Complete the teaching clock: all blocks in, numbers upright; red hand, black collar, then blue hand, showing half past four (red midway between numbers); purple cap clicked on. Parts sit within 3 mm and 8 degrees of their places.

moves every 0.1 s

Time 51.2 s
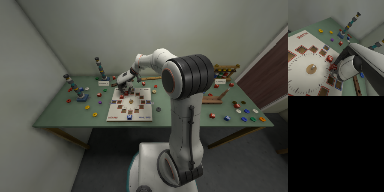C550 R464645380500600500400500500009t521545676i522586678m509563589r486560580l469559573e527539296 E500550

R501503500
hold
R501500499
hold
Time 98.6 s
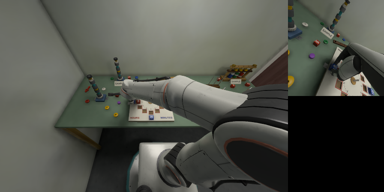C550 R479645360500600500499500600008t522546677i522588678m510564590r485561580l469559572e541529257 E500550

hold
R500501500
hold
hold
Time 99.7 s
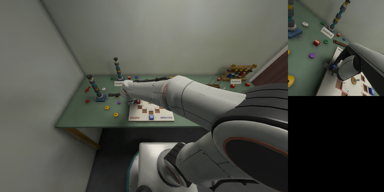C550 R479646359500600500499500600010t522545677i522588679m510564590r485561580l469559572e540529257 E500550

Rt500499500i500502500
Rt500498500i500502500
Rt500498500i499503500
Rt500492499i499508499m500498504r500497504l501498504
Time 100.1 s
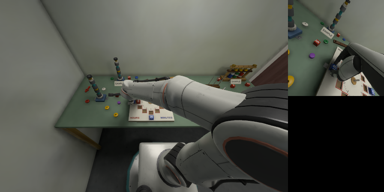C550 R479646359500600500499500600014t521542677i521591679m510564590r485561580l469559572e540529257 E500550

Rt500491499i500510499m500496506r501496505l500498504
Rt500493500i500506500m499499510r500497509l501497508
Rm499500506r500499505l500499505
R500495500m499501508r500500504l501499503
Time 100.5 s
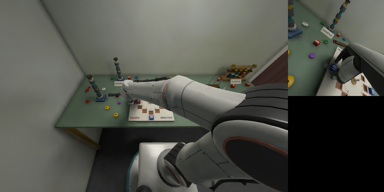C550 R479646359500600500499500600025t521534677i521600678m509561599r486557588l469556580e540529257 E500550

R499485500m500501507r500500503l501500502
R494476503m500500503l501500502
R483472510500502500500m500501503r500500503l500500502
R471475516500503500500r500500503l500500503
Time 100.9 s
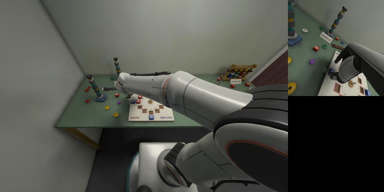C550 R473636363500600500501500600025t521534677i521599678m509561604r486557591l469556582e541529257 E500550

R462481520500504500500r500500503
R460490521499505500500
R461498522500504500500l501499501
R466504519501503500500
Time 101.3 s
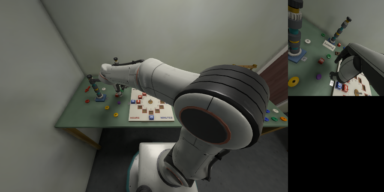C550 R457632372501600500508500600025t521534677i521599678m509562605r486557594l470556584e529530269 E500550

R469507517501503501500
R475509514500503501500
R481510511
R487510507501502501500
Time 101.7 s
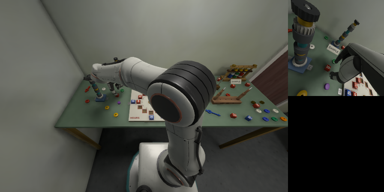C550 R446637377501600499511501599025t521534677i521599678m509562605r486557594l470555585e518534278 E500550

R492510504
R496508502
hold
hold
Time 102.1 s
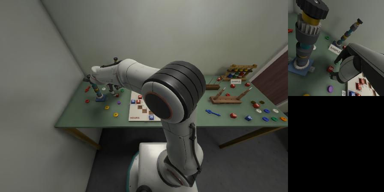C550 R444640378500600500513500599025t521534677i521599678m509562605r486557594l470555585e515535280 E500550

hold
hold
R501509500t500503500i500496500
R501519500t500504499i500495499
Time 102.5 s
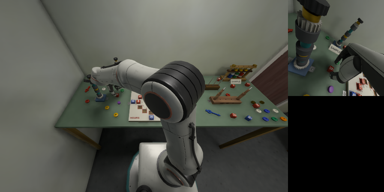C550 R444642379500600500513500599023t521535677i521598678m509562605r486557594l470555585e515536281 E500550

R501522500t501509498i501491498m500500497r500500497l500501497
R501516500t500502499i500497499m499500500r500500499l500501500
R501508499t500506499i500494499m500500498r500500498l500500499
Rt500509498i501491498m500500496r500500496l501501497
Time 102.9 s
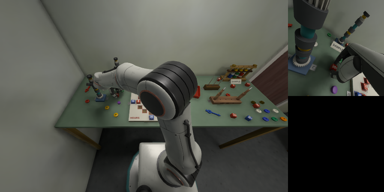C550 R444649379500600500513500599013t522542675i522591677m509562603r486557592l470556583e513537283 E500550

Rt501512497i502488497
R501499499t500494501i499506501m500500503r500500503l500500502
Rt499492502i498508502m500500503r500500503l500500503
Rt499491502i498509502m500500503r500500503
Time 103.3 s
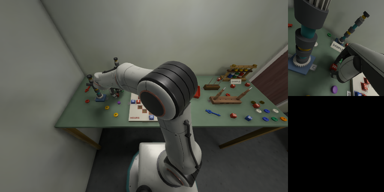C550 R444649378500600500513500599018t521539676i522594678m509562604r486557592l470556584e513537283 E500550

Rt500498501i499503501m500500502r500500501l500499501
Rt500506500i500495500
Rr500500501
Rt500506500i500493500
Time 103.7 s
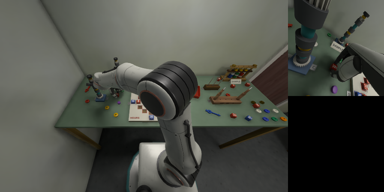C550 R444649378500600500513500599012t521543677i522591678m509561605r486557593l469555584e513537283 E500550

Rt500504500i500494500
Rt500504500i501494500
Rt500500499i500497499
Rt500506498i501492497m500500498r500500499l501501499
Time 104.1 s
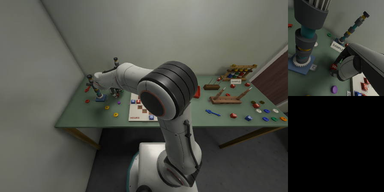C550 R444648379500600500513500599010t521544677i522588679m509562605r486557593l469555584e513537283 E500550

Rt501512497i502487496m500499495r500500496l501501496
Rt501516496i502486496
Rt502516496m500500495r500500496l501501496
Ri502486496m500500495r500500496l501501496
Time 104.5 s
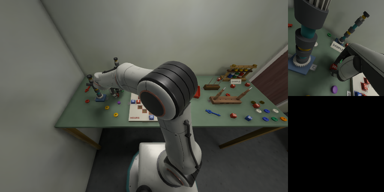C550 R444649378500600500513500599008t521545676i522587678m509561600r486557589l470557580e513537283 E500550

Rr500500496
Rm500500496r500501496l500501497
Rm500500496r500501496l500501497
R501492499
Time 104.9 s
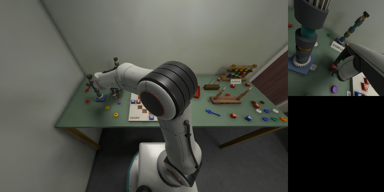C550 R444648378500600500513500599008t521545676i522587678m509562595r486558584l470558576e513537283 E500550

R502482499500499500500m500500496r499501496l500501497
R507473496500495500500
R516470490500489500500m500501497r499502498l500501498
R523473486500484500500
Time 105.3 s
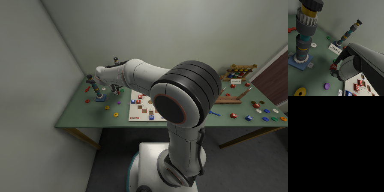C550 R449637376500600500501500600008t521545676i522587678m510562591r486559581l469559573e520533277 E500550

R526481484500482500500m500502498r500502499
R527488483500482500500
R528489483500482501500
R528490483499482501500
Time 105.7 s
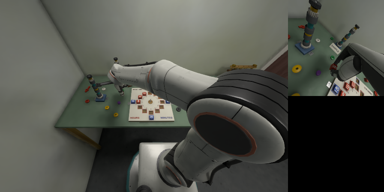C550 R460632369500600501474499596009t521545676i522587678m510564590r486560580l469559573e534529265 E500550

R527494484499482500500
R525497485499482500500
R523498486499484500500
R522498487499485500500
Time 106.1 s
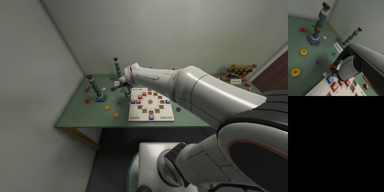C550 R470631362500600501450499587009t521545676i522587678m510564589r486560580l469559573e542529255 E500550

R522499487499485500500
R523500487499485500500
R523500486499484500500
R524500485499483500500
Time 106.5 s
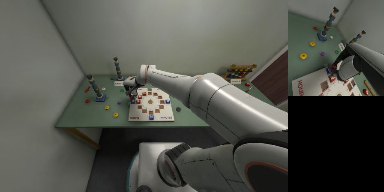C550 R480631357500600501431499572009t521545676i522587678m510564589r486560580l469559573e544530248 E500550

R525499485499482500500
R526499484499481500500
R527500483499481500500
R527501483499481500500
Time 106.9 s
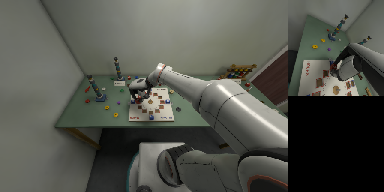C550 R492631350499600502414499550009t521545676i522587678m510564589r486560580l469559573e543530242 E500550

R527501484499481500500
R527503484498481499500
R528505483498481499500
R526506484498482499500
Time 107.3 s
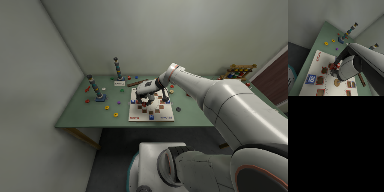C550 R501632344499600502404498528009t521545676i522587678m510564589r486560580l469559573e541530242 E500550

R525506485498483498500
R522506487497485498500
R518510489497487499500
R514516492498490499500
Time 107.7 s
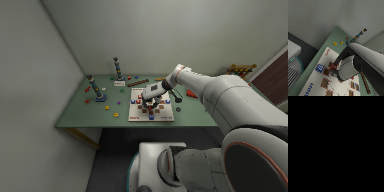C550 R511636338499600502400499504009t521545676i522587678m510564589r486560580l469559573e539530246 E500550

R510518494498494499500
R505516496498497499500
R502511498
hold
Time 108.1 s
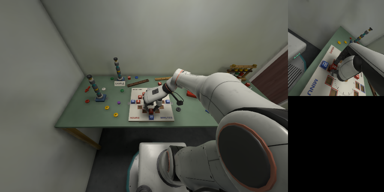C550 R513642336499600500400499500009t521545676i522587678m510564589r486560580l469559573e539529251 E500550

hold
R501499500
hold
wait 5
R501503500
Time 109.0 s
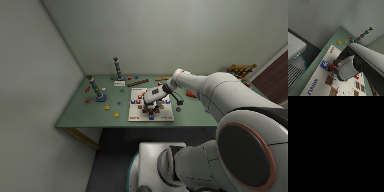C550 R513642336500600500400500500009t521545676i522587678m510564589r486560580l469559573e539529251 E500550

R501506500500501500500
R501506500500502500500
R501504500
R500504500
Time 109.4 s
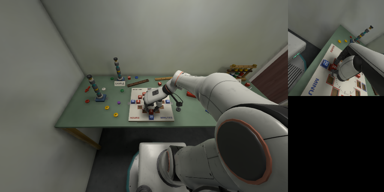C550 R514644336500600500400500501009t521545676i522587678m510564589r486560580l469559573e539529252 E500550

R500504499
R500504499
R501504500
hold
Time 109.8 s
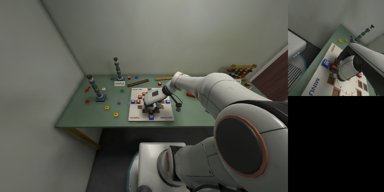C550 R513646336500600500400500501009t521545676i522587678m510564589r486560580l469559573e539529253 E500550

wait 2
Rt501508498i501493498
Rt500501500i500499500
R500499500t500499500i500501500
Rt500498500i500502500
Rt500498500i500502500
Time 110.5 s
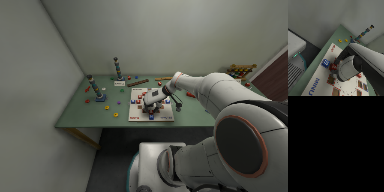C550 R513646336500600500400500501012t521543677i522589678m510564589r486560580l469559573e539529253 E500550

Rt500497500i499502500
Rt500492500i499508500m500498504r500499502l500499502
Ri499509500m500497506r500498509l501496505
Rm499498510l501497507
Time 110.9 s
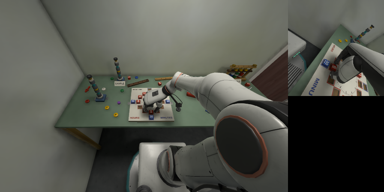C550 R513646336500600500400500501023t521535677i521597678m510561594r486558585l469556576e539529253 E500550

Rm499500506r500499505l500499504
R501498499m500500504r500500503l500500502
R501488500m500500503r500500503l500500502
R502477504500502500500m500500503
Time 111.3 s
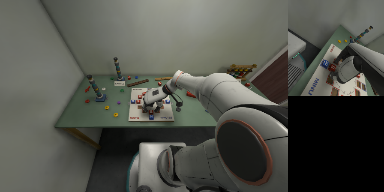C550 R514643337500600500400500502024t521534677i521600679m509561600r486558590l469556580e539529252 E500550

R506472517500508500500m500500503r500500503l501500502
R510473531500513500500m500500503l501500502
R513477540500517500500m500500503r500499502l501500503
R513484542500519500500m500501503
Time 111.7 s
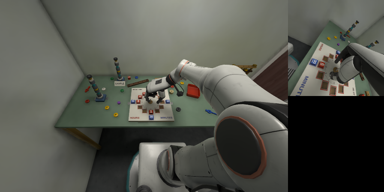C550 R517633348500600500402500519024t521534677i521599679m509560603r486558593l470556583e539529253 E500550

R514490544500520500500
R514495543501519499500
R514498543501519499500
R514500543502519500500
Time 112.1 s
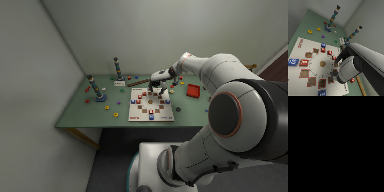C550 R523630367500600498412501547025t521534677i521599679m509561605r486557594l470556584e540529262 E500550

R514501542502519500500
R514501543502520499500
R513502542502519499500
R513503543502519499500
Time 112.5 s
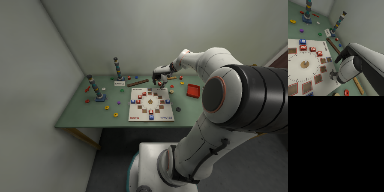C550 R530631388500600498431501572025t521534677i521599679m509561605r486557594l470556584e542530272 E500550

R513505541502519499500
R513507540502518500500
R511509535502516500500
R510509531502514499500
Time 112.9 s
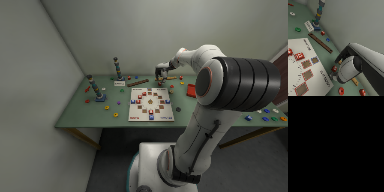C550 R535634405499600498451501587025t521534677i521599679m509561605r486557594l470556584e543533282 E500550

R508510524502512499500
R507511520502510499500
R504512513502506499500
R502511507501503499500
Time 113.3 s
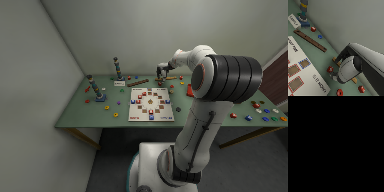C550 R537639413500600499463500593025t521534677i521599679m509561605r486557594l470556584e544535289 E500550

hold
R500502500
R500500499501500500500
hold
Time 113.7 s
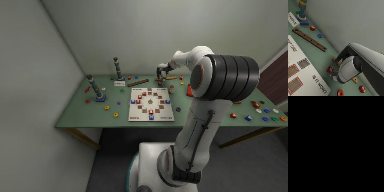C550 R537640413500600500463500593025t521534677i521599679m509561605r486557594l470556584e543535290 E500550

hold
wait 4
R500498498
hold
hold
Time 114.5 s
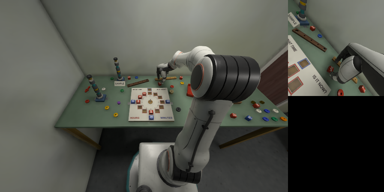C550 R537640413500600500463500593025t521534677i521599679m509561605r486557594l470556584e543535290 E500550

hold
R500509499t500501500i500497499
R500518499t501505499i501493498m499500500r500500499
R500520499t500502500i500496500m499501501r499500500
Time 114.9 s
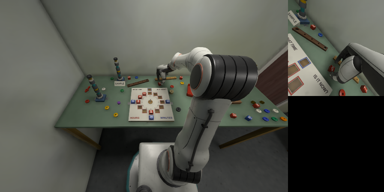C550 R537644413500600500463500593022t521535677i521597678m509561605r486557593l470556584e544536291 E500550

R500515499t500503500i500497500m500501500
R500508499t501507499i501493499m500501497r500501497l500500498
Rt500501500i500499500m500500501r500500501l500500501
Rr500500501
